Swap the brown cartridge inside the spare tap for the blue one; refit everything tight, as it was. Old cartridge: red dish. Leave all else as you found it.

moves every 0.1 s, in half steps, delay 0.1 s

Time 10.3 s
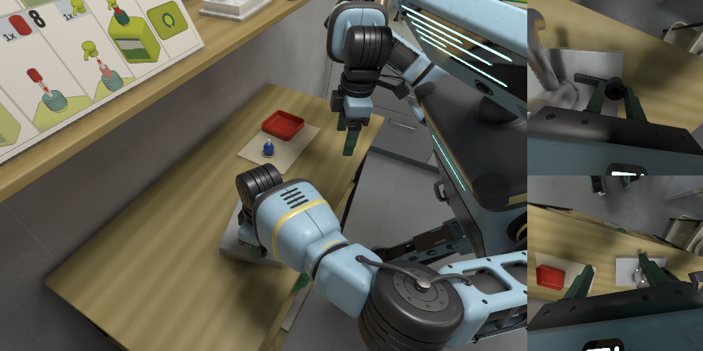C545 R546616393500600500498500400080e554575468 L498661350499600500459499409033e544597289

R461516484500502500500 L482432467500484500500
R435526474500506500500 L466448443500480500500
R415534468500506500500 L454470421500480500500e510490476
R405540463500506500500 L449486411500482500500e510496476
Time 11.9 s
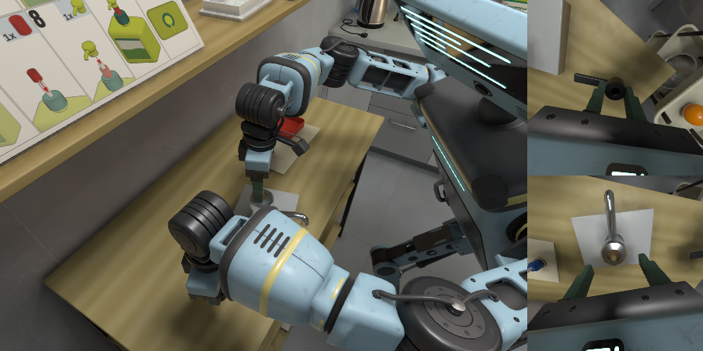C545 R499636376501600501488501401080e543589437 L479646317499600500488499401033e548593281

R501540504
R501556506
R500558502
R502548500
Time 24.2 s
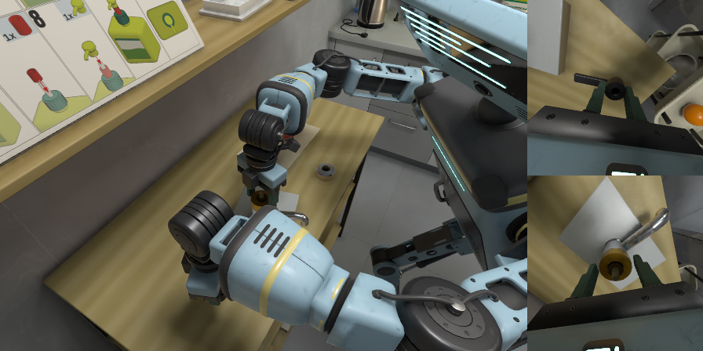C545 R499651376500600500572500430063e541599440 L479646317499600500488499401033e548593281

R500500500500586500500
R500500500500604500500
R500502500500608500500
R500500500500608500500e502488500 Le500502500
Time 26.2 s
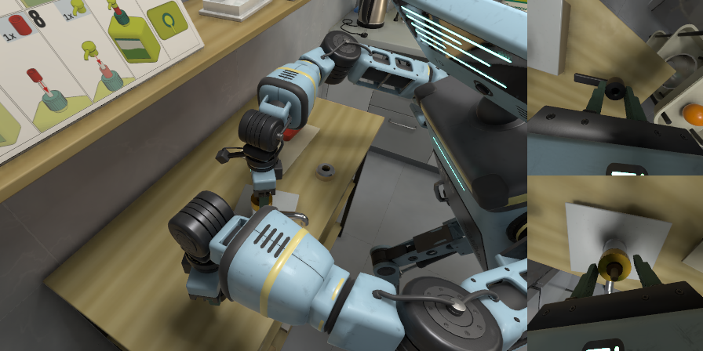C545 R499651376501600500496500600063e544587438 L479646317499600500488499401033e548593281

R500500500500610500500
R500498500500608500500
R500500500500608500500e506480489
R500500500500608500500
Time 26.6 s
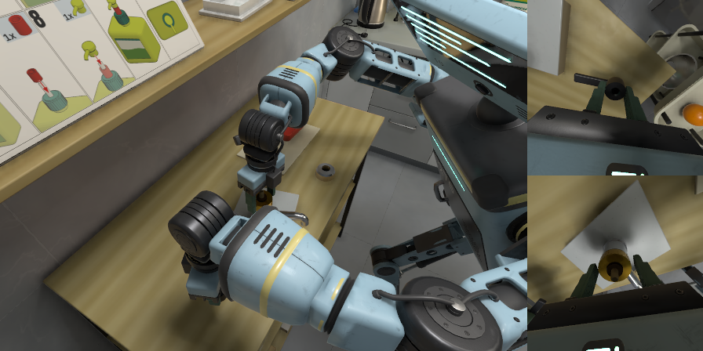C545 R499651376500600500570500571063e545585437 L479646317499600500488499401033e548593281

R500500500500608500500
R500500500500608500500
R500500500500602500500
R500500500500564498500
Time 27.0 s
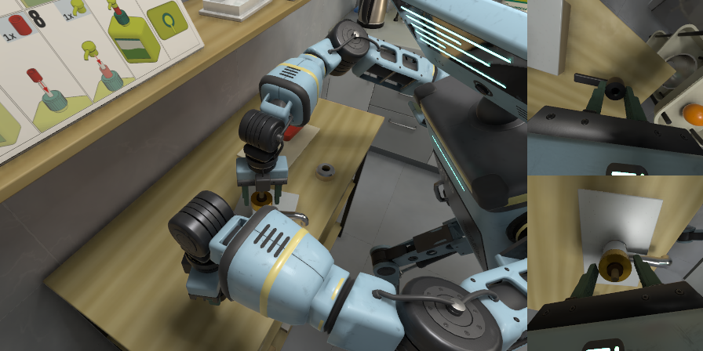C545 R499651376500600500600500498063e546580435 L479646317499600500488499401033e548593281

hold
R500500500500502500500
R500500500500500500460
R500500500500500500460
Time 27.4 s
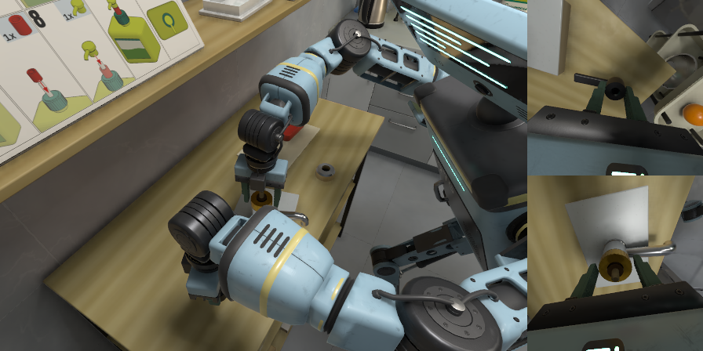C545 R499651376501600500598499479063e547579434 L479646317499600500488499401033e548593281

R500500500500500500460
R500500500500500500490
R500500500500492500490
R500500500500454500490
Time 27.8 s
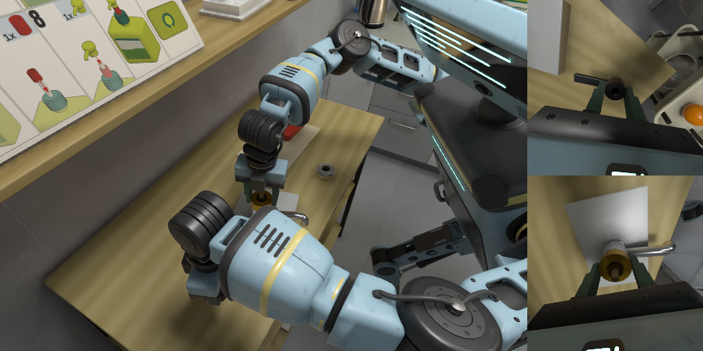C545 R499651376501600500598499480052e547579434 L479646317499600500488499401033e548593281

R500500500500414500500
R500500500500396500500
R500500500500392500500e495514507
R500500500500390500500
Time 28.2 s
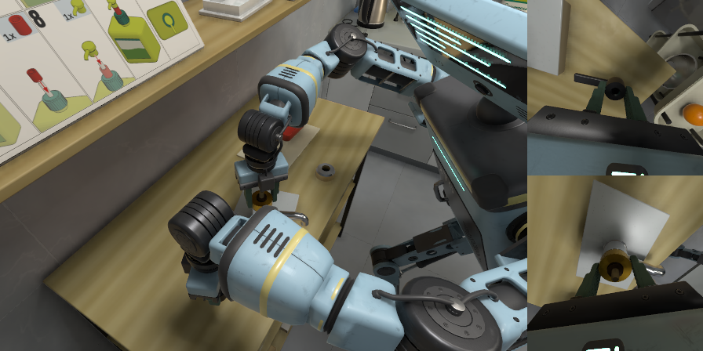C545 R499651376501600500591499541052e545582436 L479646317499600500488499401033e548593281

R500500500500392500500
R500498500500392500500
R500498500500390500500
R500498500500392500500
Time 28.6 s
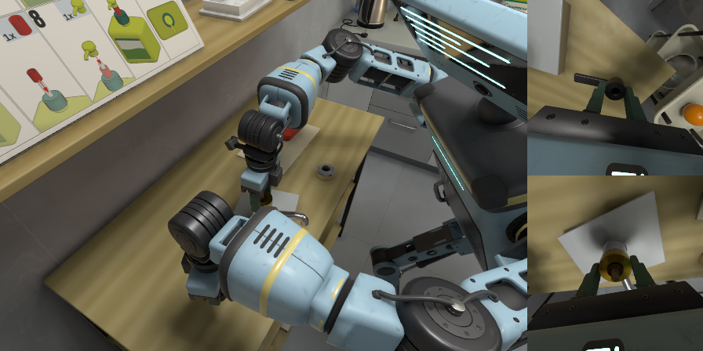C545 R499651376501600501531499595052e544586437 L479646317499600500488499401033e548593281

R500498500500392500500e499508506
R500498502500392500500
R500498502500392500500
R500498502500392500500
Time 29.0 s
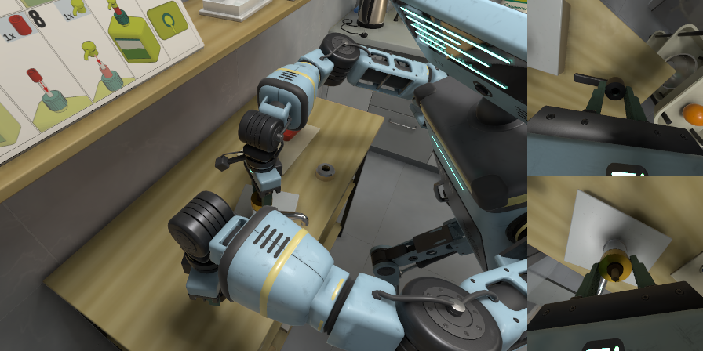C545 R499651376500600500453500588052e543589438 L479646317499600500488499401033e548593281

R500498502500392500500
R500498502500392500500
R500498502500392500500
R500498502500390500500e498506502
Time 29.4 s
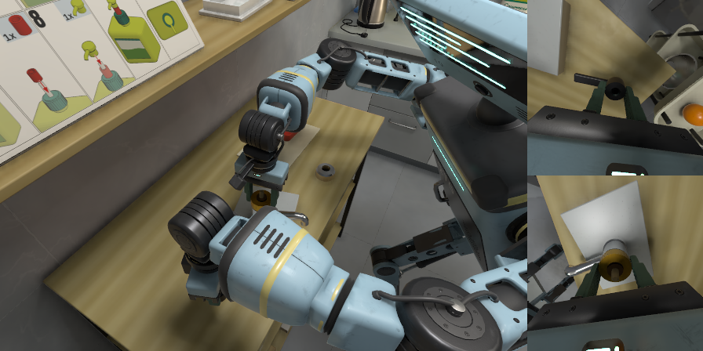C545 R499651376500600500407500536052e542592439 L479646317499600500488499401033e548593281

R500498502500392500500
R500498502500392500500
R500498502500392500500
R498498502500392500500
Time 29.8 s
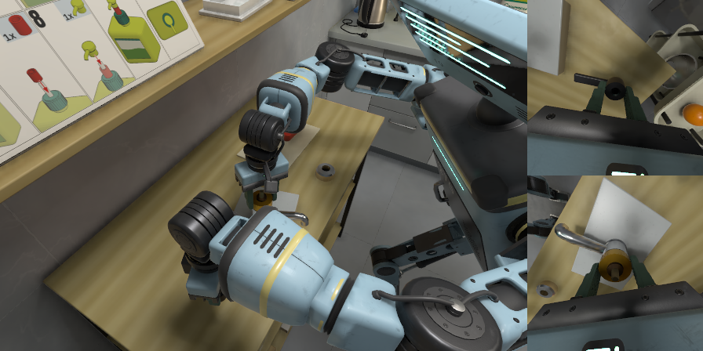C545 R499651376500600500415500447052e542594440 L479646317499600500488499401033e548593281

R498498502500392500500
R498498502500392500500
R498498502500392500500e500500500
R498498502500392500500
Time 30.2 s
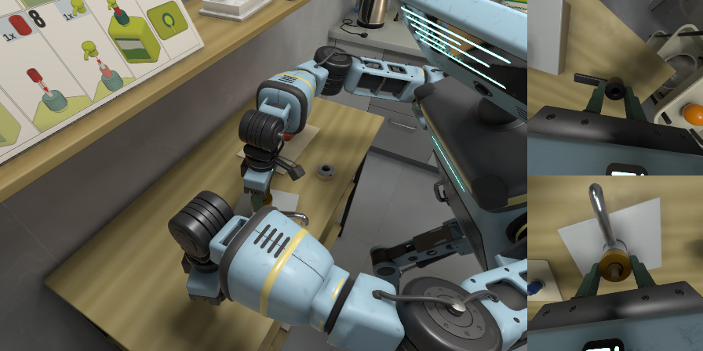C545 R499651376501600500481500402052e541597440 L479646317499600500488499401033e548593281

R498496500500392500500
R498496500500392500500
R498496500500398500500
R498496500500436500500
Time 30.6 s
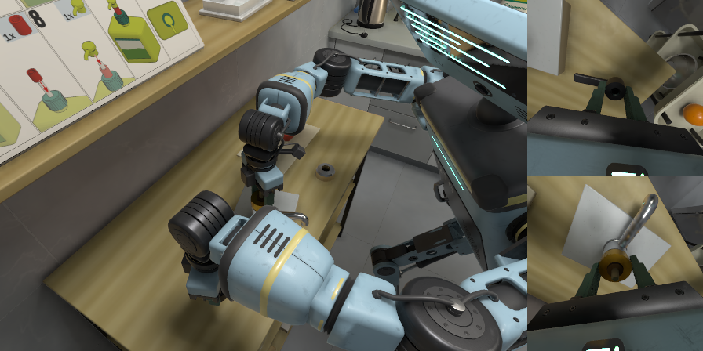C545 R499651376501600500558500418052e541598440 L479646317499600500488499401033e548593281

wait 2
R498498500500500500500
hold
R498498500500500500511
hold
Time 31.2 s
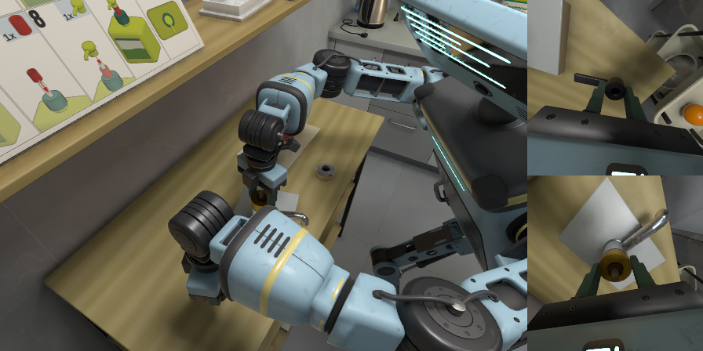C545 R499651376501600500572499431052e541599440 L479646317499600500488499401033e548593281

hold
R502500500500502500500
R502500500500508500500
R500500500500546500500
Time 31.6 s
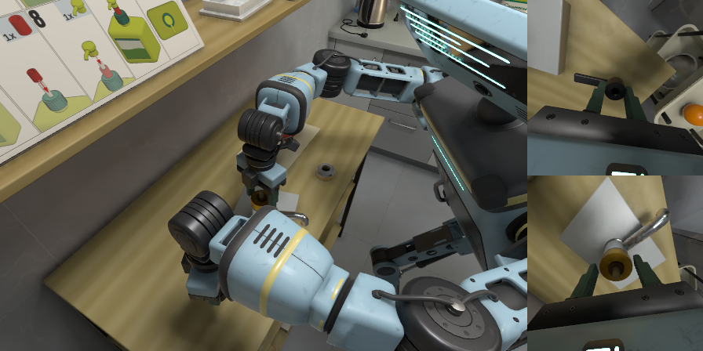C545 R499650376501600500572500431063e541598440 L479646317499600500488499401033e548593281

R500500500500586500500
R500500498500604500500e504486499
R500500500500608500500
R500500500500610500500
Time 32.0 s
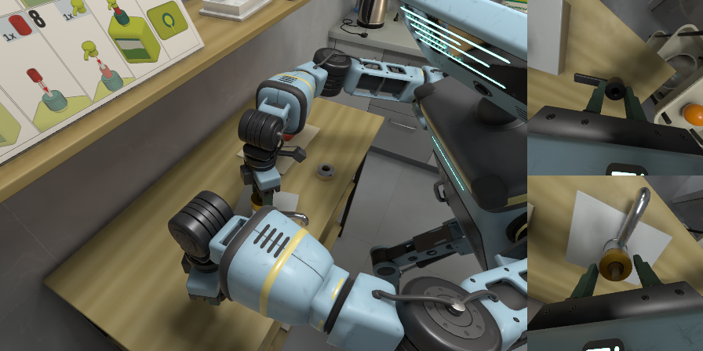C545 R499650376501600500527500404063e541597440 L479646317499600500488499401033e548593281

R500500500500608500500
R500500500500608500500
R500500500500610500500
R502500500500608500500
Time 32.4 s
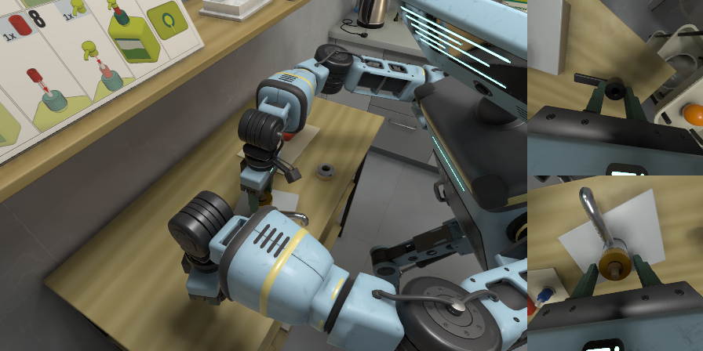C545 R499650376501600500448501415063e542595440 L479646317499600500488499401033e548593281

R500500500500608500500e504484497
R500500500500608500500
R500500500500608500500
R500500500500608500500
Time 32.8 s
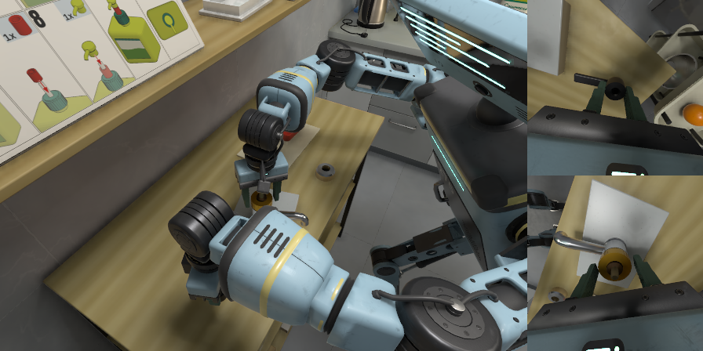C545 R499650376501600500402501480063e542593439 L479646317499600500488499401033e548593281

R500500500500608500500
R500500500500608500500
R502500500500608500500
R500500500500608500500e505480495
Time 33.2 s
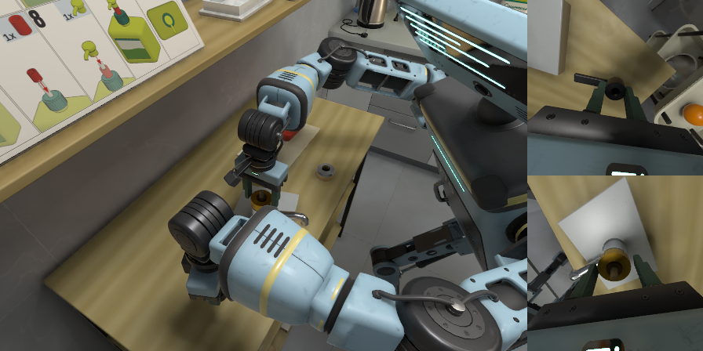C545 R499650376501600500418501558063e543591439 L479646317499600500488499401033e548593281

R500500500500608500500
R500500500500608500500
R500502500500608500500
R500500500500608500500
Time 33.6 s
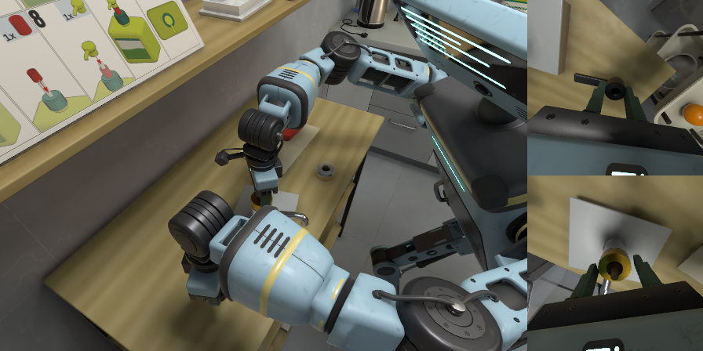C545 R499651376501600500486500599063e544587438 L479646317499600500488499401033e548593281

R500498500500610500500
R500500500500610500500
R500500500500608500500
R500500500500608500500
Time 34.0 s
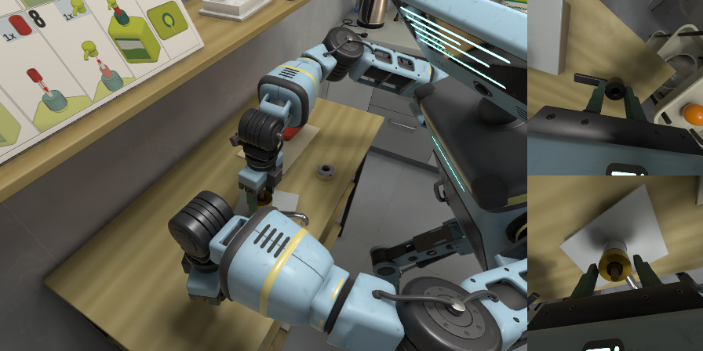C545 R499651376501600500563500578063e545585437 L479646317499600500488499401033e548593281

R500500500502608500500e510478488
R500500500500608500500
R500500500500600500500
R500500500500564500500
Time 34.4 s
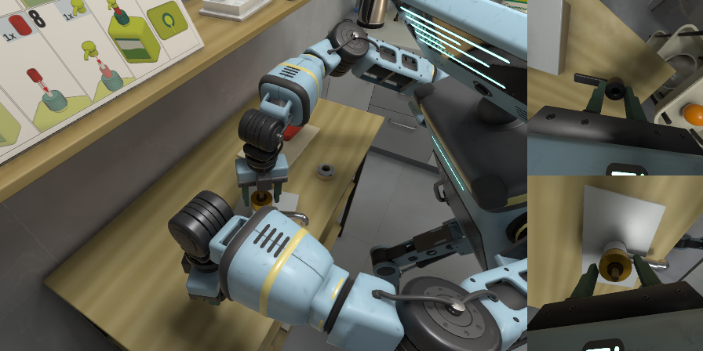C545 R499650376500600500600500507063e546580435 L479646317499600500488499401033e548593281

R500500500
hold
R500500500500500500460
R500500500500500500460
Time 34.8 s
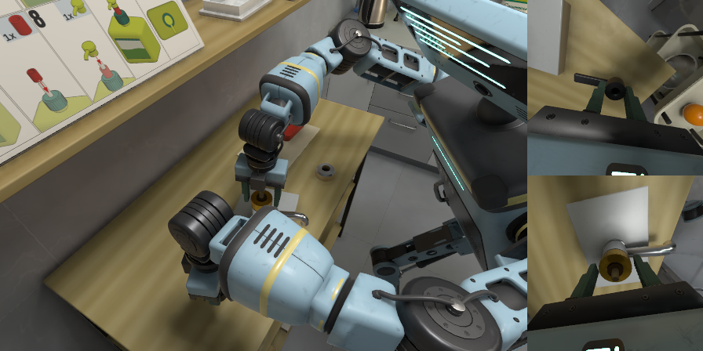C545 R499651376500600500598500479063e547579434 L479646317499600500488499401033e548593281

R500500500500500500460
R500500500500500500490
R500500500500492500490
R500500500500454500490
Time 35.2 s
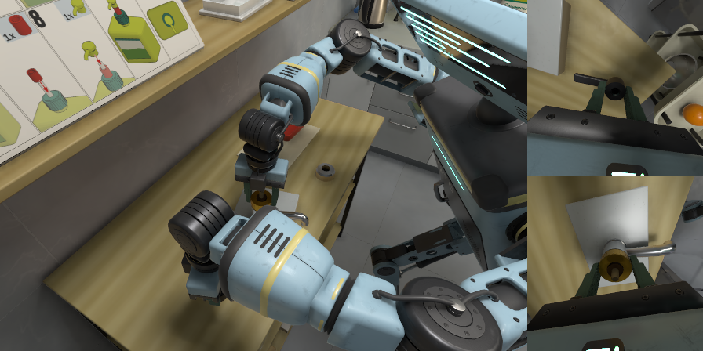C545 R499651376500600500598500479052e547579434 L479646317499600500488499401033e548593281

R500500500500414500500
R500500500500394500500
R500500500500392500500
R500500500500392500500
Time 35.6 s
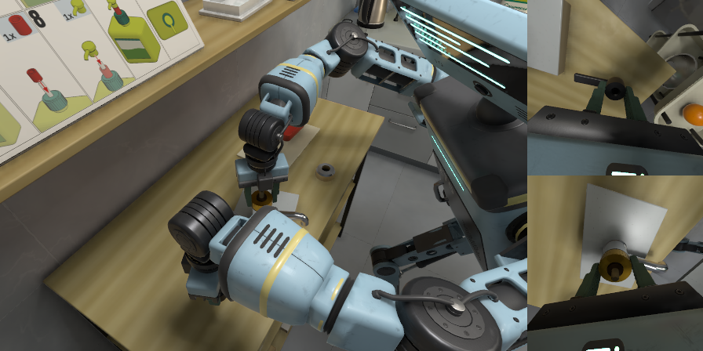C545 R499651376500600500595500532052e545582436 L479646317499600500488499401033e548593281

R500498500500392500500e495512505
R500498500500392500500
R500498500500390500500
R502498500500390500500
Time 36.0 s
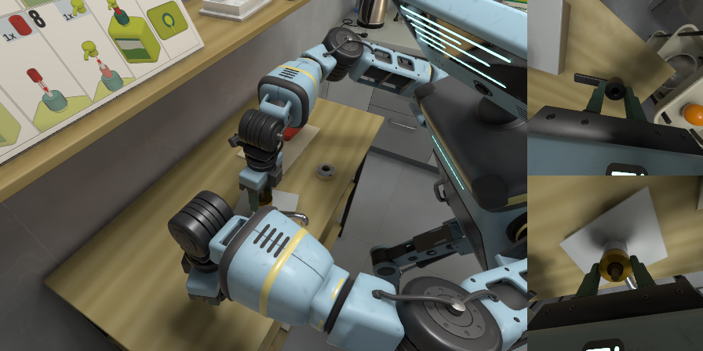C545 R499651376500600500542500591052e544585438 L479646317499600500488499401033e548593281

R502498502500392500500
R502498502500392500500
R500498502500392500500
R500498502500392500500e498506500
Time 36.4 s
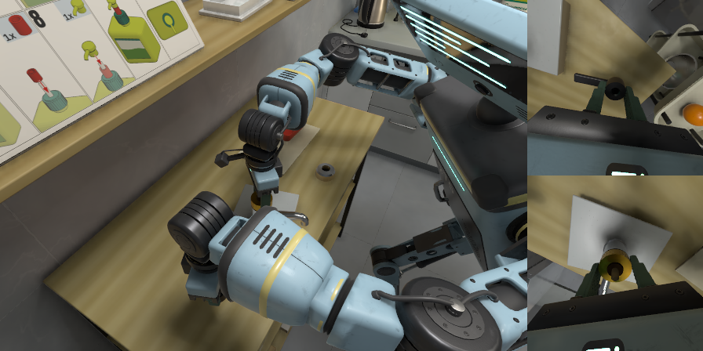C545 R499650376500600500462500592052e543589439 L479646317499600500488499401033e548593281

R500498502500390500500
R500498502500390500500
R500498502500392500500
R500498502500392500500
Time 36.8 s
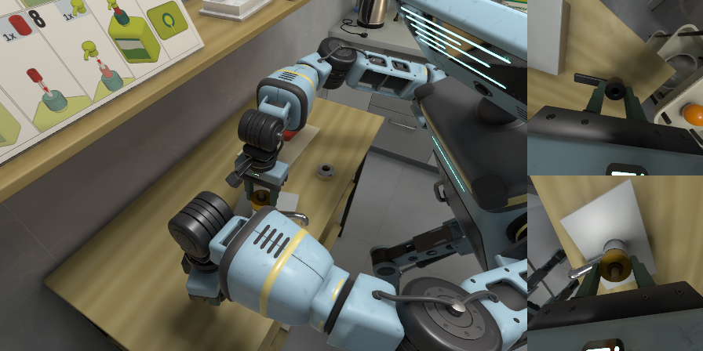C545 R499650376501600500406501535052e542592439 L479646317499600500488499401033e548593281

R500498502500392500500
R500498502500392502500
R498498502500392502500
R498498502500392502500e500500502
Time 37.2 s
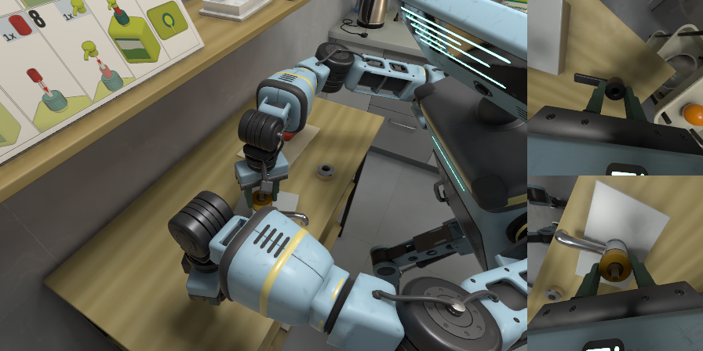C545 R499650376501600500410501456052e542595440 L479646317499600500488499401033e548593281

R498498502500392500500
R498498502500392500500
R498498502500392500500
R498496502500392500500
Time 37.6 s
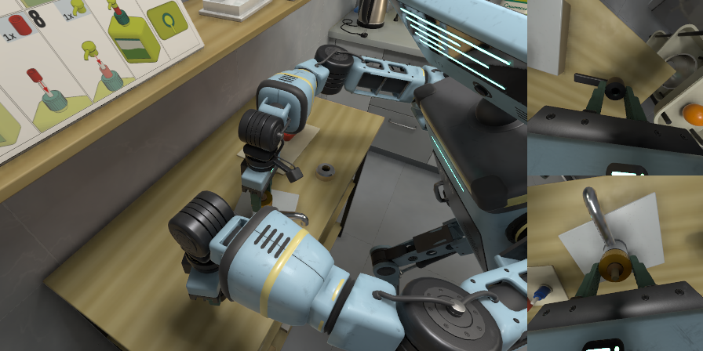C545 R499650376501600500471501404052e542596440 L479646317499600500488499401033e548593281

R498496500498392500500
R498496500498392500500
R498496500498398500500
R498496500498438500500
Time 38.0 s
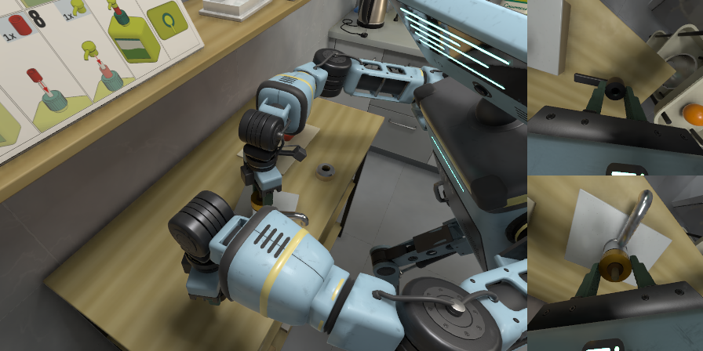C545 R499650376501600501550500413052e541598440 L479646317499600500488499401033e548593281

R498496500498478500500
hold
hold
R500500500500500500500
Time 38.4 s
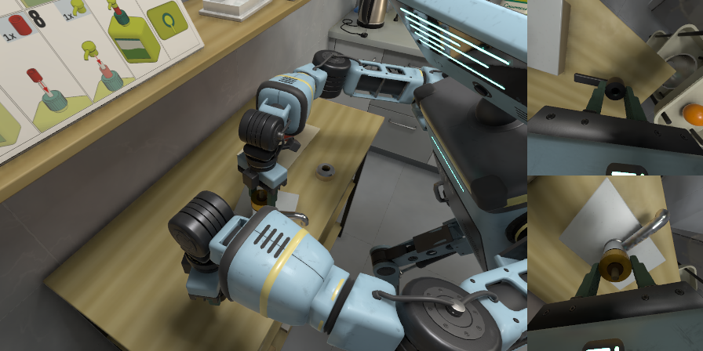C545 R499650376501600501572500431052e541599440 L479646317499600500488499401033e548593281

hold
hold
hold
R500500500500500500511
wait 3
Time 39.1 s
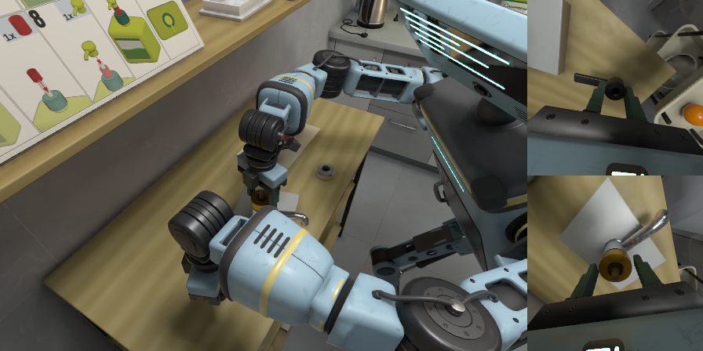C545 R499650376500600501573500431063e541599440 L479646317499600500488499401033e548593281

R500500500500504500500
R500498500498538500500
R500498500498580500500
R498498500500602500500
R500500500500608500500
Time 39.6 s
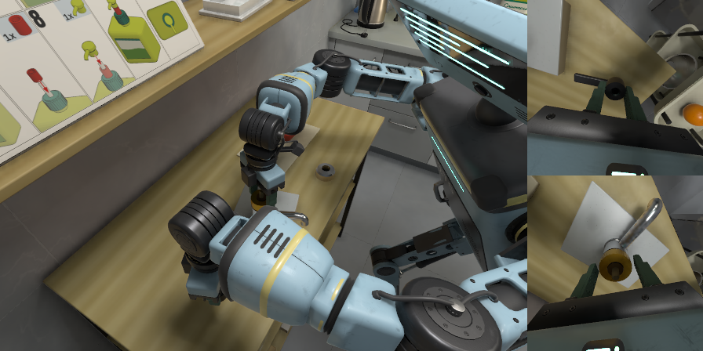C545 R499650376500600500549500413063e541599440 L479646317499600500488499401033e548593281

R500500500500610500500
R500500500500610500500
R500500500500608500500e502488498 Le500500500
R500500500500608500500
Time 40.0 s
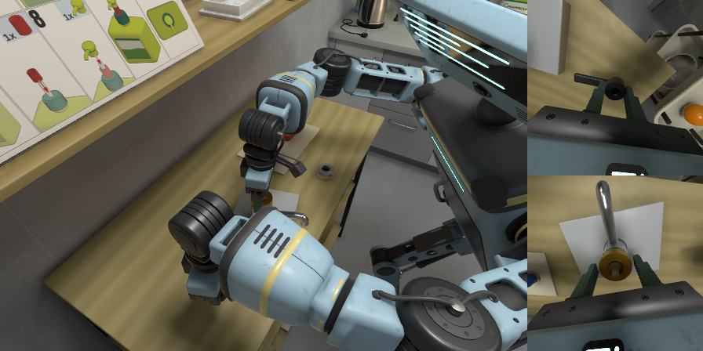C545 R499650376500600500470500405063e541598440 L479646317499600500488499401033e548593281

R500500500500608500500
R500500500500608500500
R500500500498608500500
R500500500498608500500e502486500
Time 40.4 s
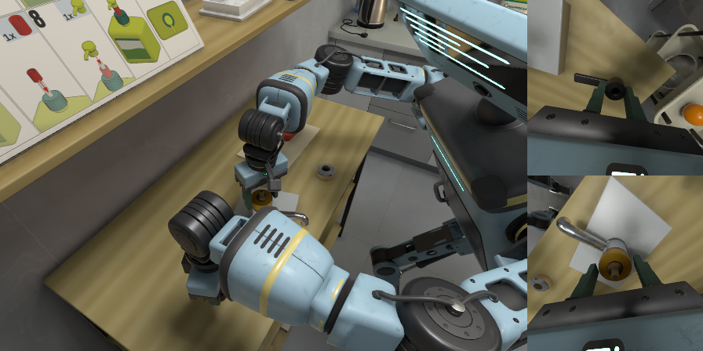C545 R499650376501600501410501457063e542596440 L479646317499600500488499401033e548593281

R500500500500608500500
R500500500500608500500
R500500500500608500500
R500500500500610500500
